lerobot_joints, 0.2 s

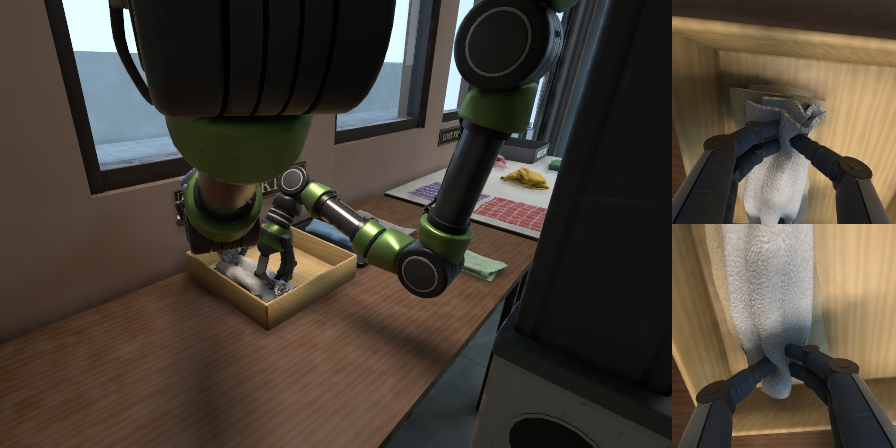R joints -3 4 106 41 -102 106, 480 -130 54, 0 0 -100, -2 -100 0, 8, tips 0 -16 145, 12 9 146, -12 10 146. L joints -27 44 43 38 -72 109, 642 -133 52, -1 0 -100, -2 -100 0, 7, tips 0 14 143, 12 -11 145, -12 -10 145. Torso joints 629. Base. Camera -102 370 546, 58 -71 -41, -76 -64 4
{"right_j1.pos": -3.0, "right_j2.pos": 3.5, "right_j3.pos": 106.0, "right_j4.pos": 40.9, "right_j5.pos": -102.0, "right_j6.pos": 105.7, "right_grip.pos": 6, "right_thumb_x.pos": 0.0, "right_thumb_y.pos": -15.9, "right_thumb_z.pos": 144.8, "right_index_x.pos": 11.5, "right_index_y.pos": 8.9, "right_index_z.pos": 146.4, "right_middle_x.pos": -11.5, "right_middle_y.pos": 9.8, "right_middle_z.pos": 146.2, "left_j1.pos": -26.7, "left_j2.pos": 44.4, "left_j3.pos": 43.1, "left_j4.pos": 37.6, "left_j5.pos": -72.1, "left_j6.pos": 108.7, "left_grip.pos": 6, "left_thumb_x.pos": 0.0, "left_thumb_y.pos": 13.5, "left_thumb_z.pos": 143.0, "left_index_x.pos": 11.5, "left_index_y.pos": -11.4, "left_index_z.pos": 145.3, "left_middle_x.pos": -11.5, "left_middle_y.pos": -9.9, "left_middle_z.pos": 145.0, "t1.pos": 629.4, "forward.pos": 0.0, "left.pos": 0.0, "turn_left.pos": 0.0}

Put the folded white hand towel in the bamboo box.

{"right_j1.pos": -2.9, "right_j2.pos": 3.5, "right_j3.pos": 106.0, "right_j4.pos": 40.9, "right_j5.pos": -102.1, "right_j6.pos": 105.7, "right_grip.pos": 0, "right_thumb_x.pos": 0.0, "right_thumb_y.pos": -7.9, "right_thumb_z.pos": 140.8, "right_index_x.pos": 11.5, "right_index_y.pos": 4.9, "right_index_z.pos": 143.4, "right_middle_x.pos": -11.5, "right_middle_y.pos": 6.8, "right_middle_z.pos": 143.2, "left_j1.pos": -26.7, "left_j2.pos": 44.4, "left_j3.pos": 42.8, "left_j4.pos": 37.7, "left_j5.pos": -71.9, "left_j6.pos": 108.6, "left_grip.pos": 0, "left_thumb_x.pos": 0.0, "left_thumb_y.pos": 10.5, "left_thumb_z.pos": 142.0, "left_index_x.pos": 11.5, "left_index_y.pos": -9.4, "left_index_z.pos": 144.3, "left_middle_x.pos": -11.5, "left_middle_y.pos": -9.9, "left_middle_z.pos": 144.0, "t1.pos": 629.3, "forward.pos": 0.0, "left.pos": 0.1, "turn_left.pos": 0.0}
